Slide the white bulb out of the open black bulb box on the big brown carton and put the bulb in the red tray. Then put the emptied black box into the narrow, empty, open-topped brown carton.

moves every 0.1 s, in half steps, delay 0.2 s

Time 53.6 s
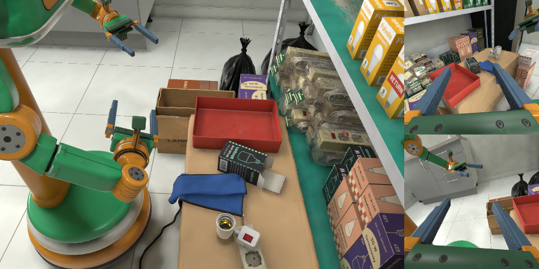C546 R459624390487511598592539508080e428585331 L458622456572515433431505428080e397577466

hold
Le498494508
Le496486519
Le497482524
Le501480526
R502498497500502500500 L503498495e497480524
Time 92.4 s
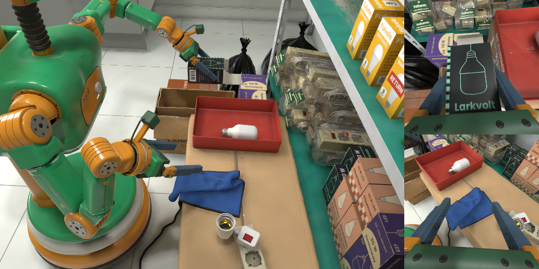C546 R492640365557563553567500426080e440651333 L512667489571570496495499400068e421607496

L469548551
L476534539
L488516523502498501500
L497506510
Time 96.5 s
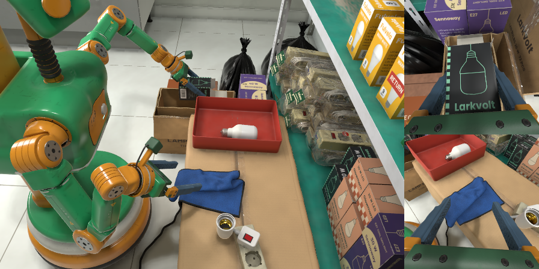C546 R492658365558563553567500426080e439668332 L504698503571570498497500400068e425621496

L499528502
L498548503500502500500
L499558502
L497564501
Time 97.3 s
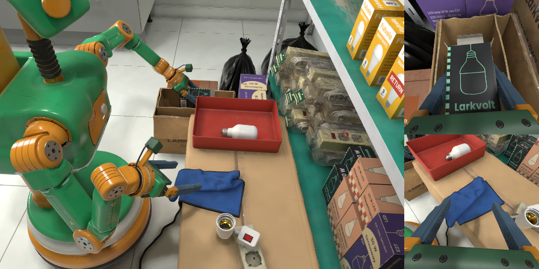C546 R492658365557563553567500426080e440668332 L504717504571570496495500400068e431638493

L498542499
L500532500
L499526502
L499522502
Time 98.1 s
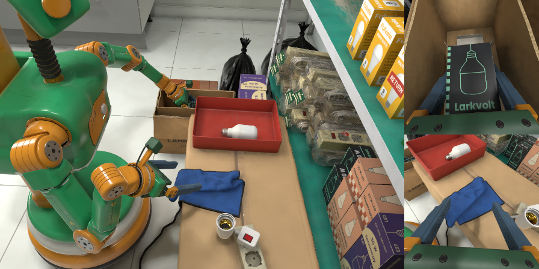C546 R492658365557563553567500426080e440668332 L504732504571571496495500400068e436650486

hold
L500498500500500500510
hold
hold
L498500499
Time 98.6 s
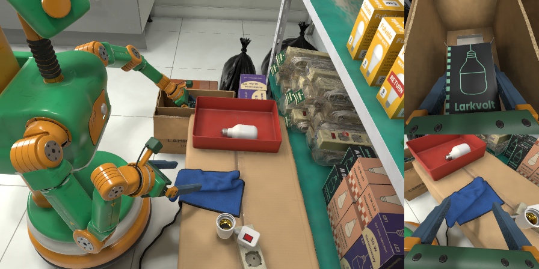C546 R492658365557563553567500426080e440668332 L504732504571571497495500400078e436650486

L498490499
L500464500
L501438498
L499420497
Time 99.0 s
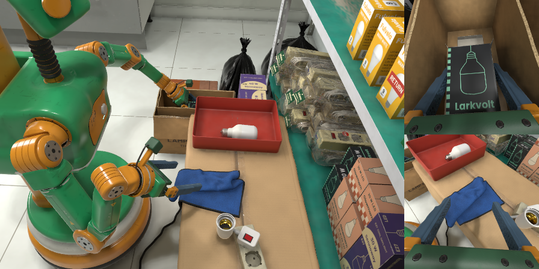C546 R492658365557563553567500426080e440668332 L504729504571571497495501400078e434647488

L499412497
L501408498
L501406498
L499404497
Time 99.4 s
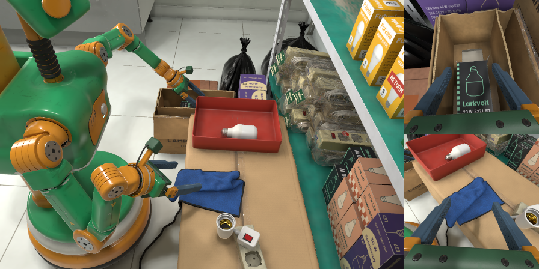C546 R492658365558563553567500426080e440668332 L504711504570571497495501400078e429630495

L499410497
L502430497
L502452497
L501476498
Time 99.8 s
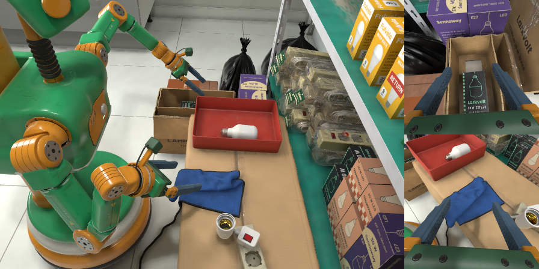C546 R492658365558563553567500426080e440668332 L503693504570571497495501400078e427614495

hold
hold
hold
hold
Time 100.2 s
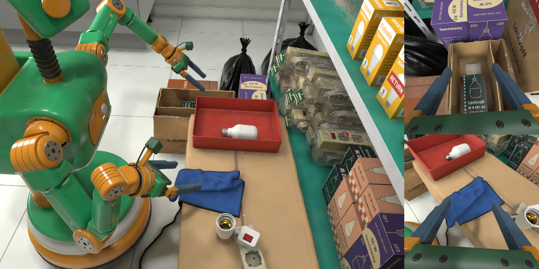C546 R492658365558563553567500426080e440668332 L504690504570571497495500400078e426611495

hold
hold
hold
hold
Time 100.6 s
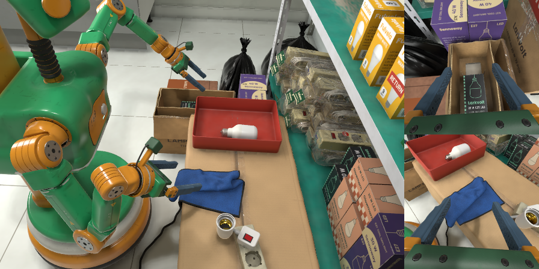C546 R492658365558563553567500426080e440668332 L504690504571571497495500400078e426611495

hold
hold
hold
hold
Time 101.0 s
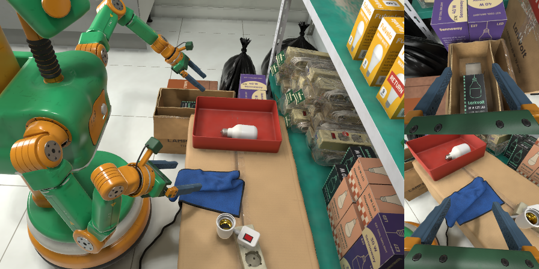C546 R492658365558563553567500426080e440668332 L504690504571571497495500400078e426611495

done
